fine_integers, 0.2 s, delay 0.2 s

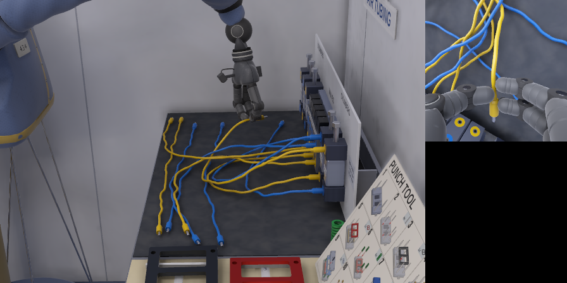R 796 -20 111, 13 -19 -97, -37 90 -23, 2, tips 0 -14 159, 15 8 161, -15 14 160. Base. Camera 774 -1792 821, -5 91 -40, 100 4 -3
79579,-2006,11125,-6012,29708,-3318,229,0,-1385,15914,1517,833,16051,-1517,1353,15985,0,0,0

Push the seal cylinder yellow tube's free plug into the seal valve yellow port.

83446,-3886,9638,-1762,30273,-5032,25,0,-1001,15697,1517,474,15836,-1517,1140,15899,20,-1,3
